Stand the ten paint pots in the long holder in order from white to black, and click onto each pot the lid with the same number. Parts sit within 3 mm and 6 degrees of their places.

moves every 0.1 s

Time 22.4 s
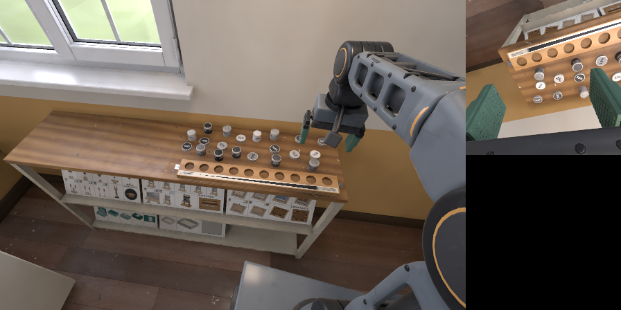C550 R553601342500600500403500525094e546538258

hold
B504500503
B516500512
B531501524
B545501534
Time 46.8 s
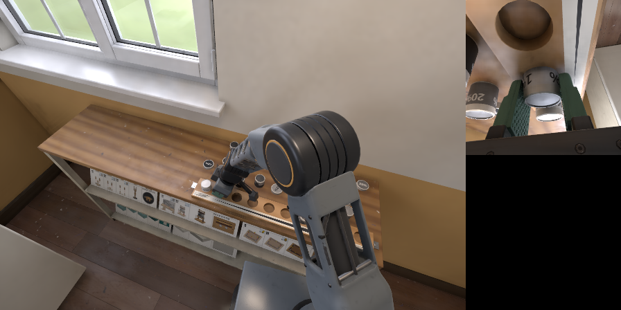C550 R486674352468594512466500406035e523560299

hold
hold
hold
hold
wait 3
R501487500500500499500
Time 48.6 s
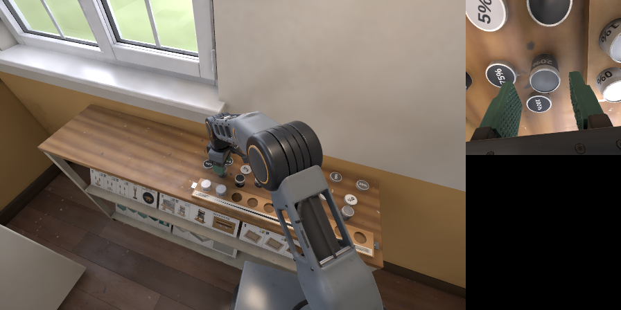C550 R488668374500600500465500406054e518573309

hold
R499509500
R498518499
R499520499
R500515500
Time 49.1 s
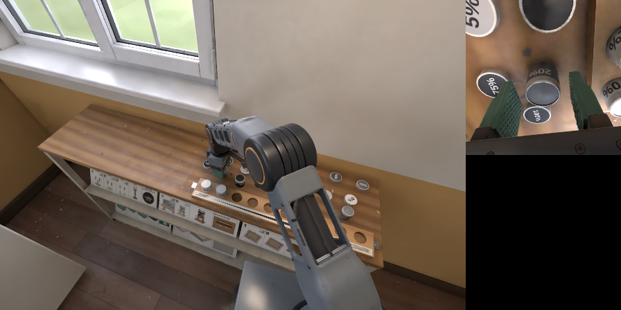C550 R487674374500600500465500406054e517576310

R500510500
R500508500
hold
R500501500
hold
R500500500
R500500500500500500470
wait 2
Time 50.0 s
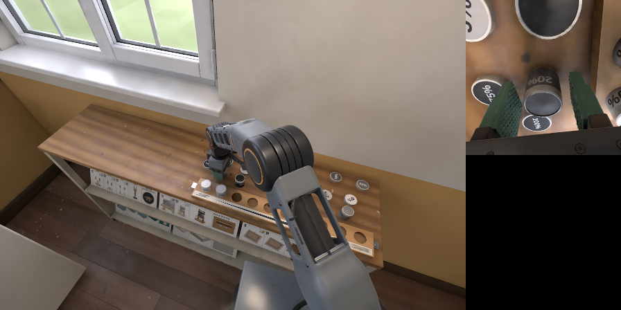C550 R487677374500600500465500406054e517578311

hold
hold
hold
hold
hold
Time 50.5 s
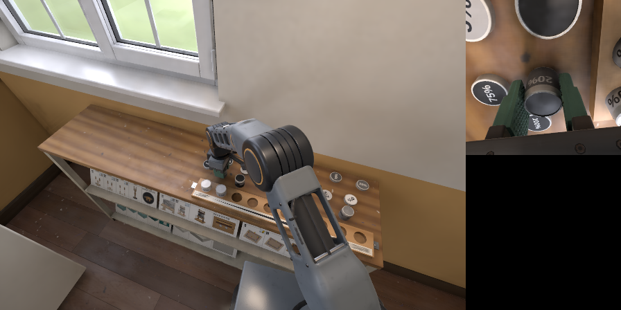C550 R487677374500600500465500406035e517578311

R501498500
R502487499
R505475497
R514467489
R524467481
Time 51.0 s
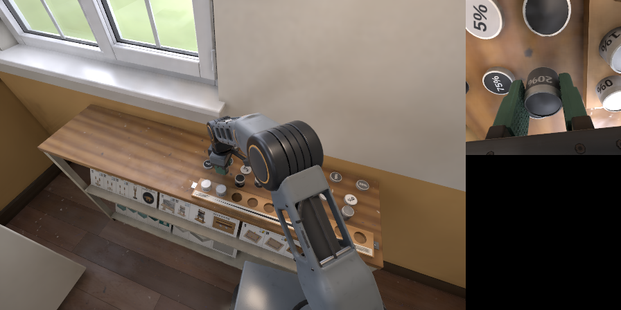C550 R490668372500600500466500406035e520571308

R533474474
R539484470
R541492468
R542496468
R542498468
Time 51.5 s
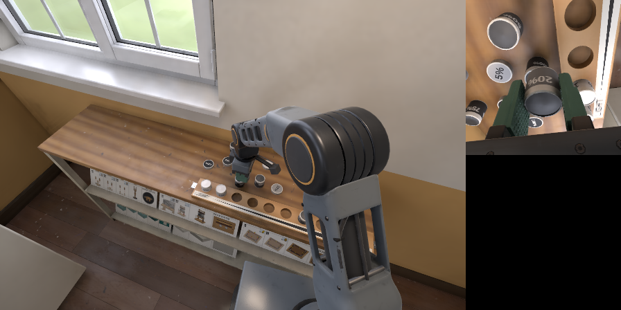C550 R509660357500600501466500406035e530555296

R542499467
R542499467
R541500468
R541501468
R541502469
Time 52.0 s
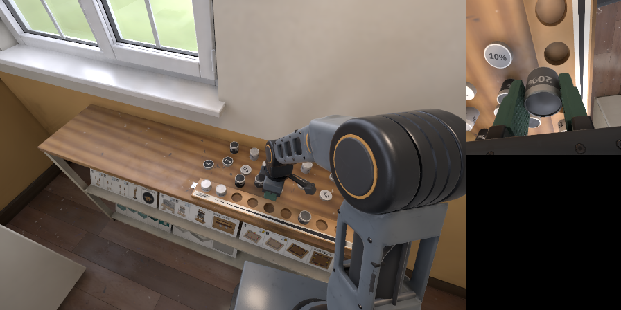C550 R531660340500600500465500406035e540546285

R534504474
R525505481
R513504490
R505501496
hold
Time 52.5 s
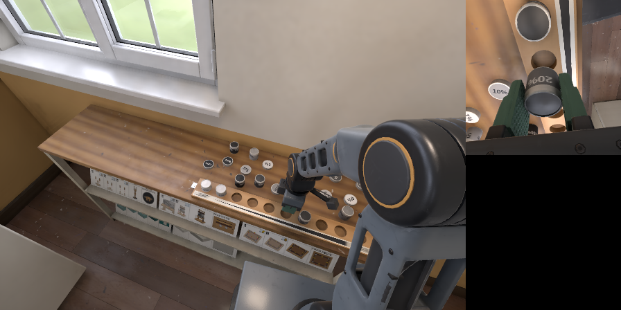C550 R542662331500600500465500406035e544544280

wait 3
R500500501
hold
R500500501
hold
hold
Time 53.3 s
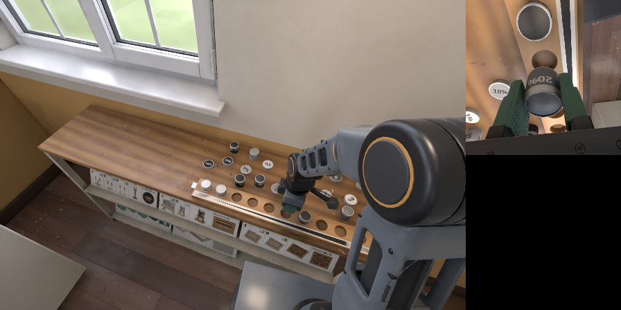C550 R542661332500600500465500406035e544544280

hold
R500511499
R499521499
R499523499
R500517499
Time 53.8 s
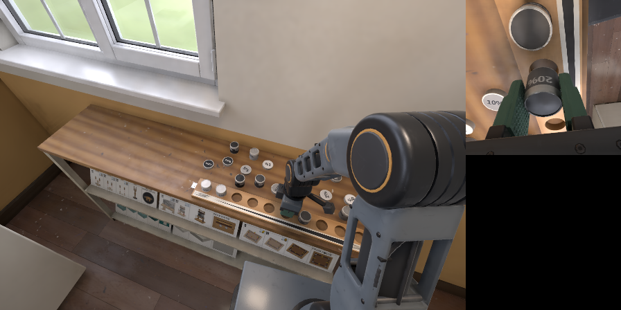C550 R542669331500600500465500406035e544547286

R500512499
R500510500
R500508501
R500508500
R500508500
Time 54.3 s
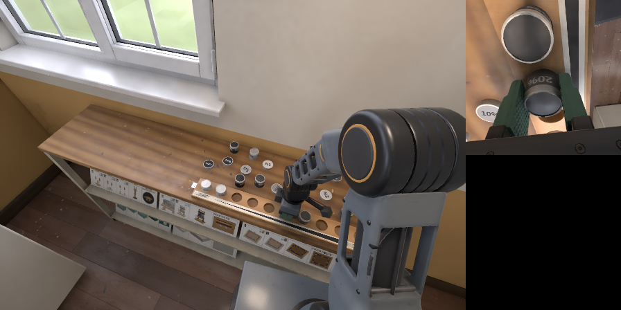C550 R542674331500600500465500406035e544549291

R500507500
hold
hold
hold
R500500500500500500519
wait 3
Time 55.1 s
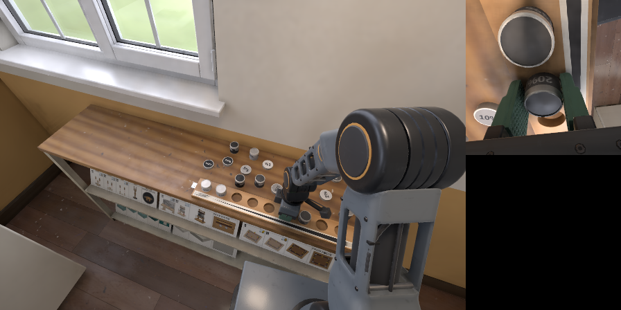C550 R542675332500600500465500406042e544550292

hold
hold
hold
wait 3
R500488500
R498477503
